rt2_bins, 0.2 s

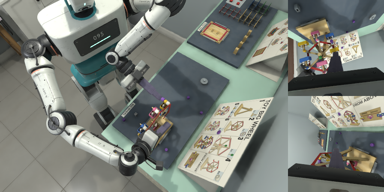R 570 28 186, -20 84 -50, 12 -48 -87, 0. L 455 75 225, 81 27 -52, -20 96 18, 0. Base. Camera 744 -179 972, -39 24 -89, 60 80 -5

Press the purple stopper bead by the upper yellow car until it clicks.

0 127 127 128 128 128 128 255 129 128 128 128 128 128 255 128 128 128
